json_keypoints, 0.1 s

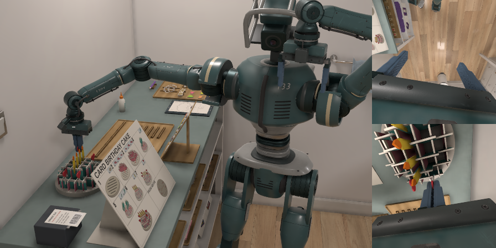R 272 -711 120, -1 0 -100, 26 -97 0, 3. L 314 161 540, 0 0 -100, 0 100 0, 110. Base. Camera 1588 440 1001, -81 -41 -42, -45 89 -1
{"right": {"points": [272.7, -711.1, 239.6, 269.1, -700.0, 119.7, 274.9, -721.8, 119.6]}, "left": {"points": [313.8, 161.2, 660.0, 313.8, 226.0, 539.9, 314.0, 96.0, 540.1]}, "base": [0.0, 0.0, 0.000]}

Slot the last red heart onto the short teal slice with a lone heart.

{"right": {"points": [272.3, -711.6, 237.2, 268.9, -701.8, 117.3, 274.1, -721.1, 117.2]}, "left": {"points": [313.8, 161.2, 659.7, 313.8, 226.0, 539.7, 313.9, 96.0, 539.8]}, "base": [-0.2, -0.1, 0.000]}
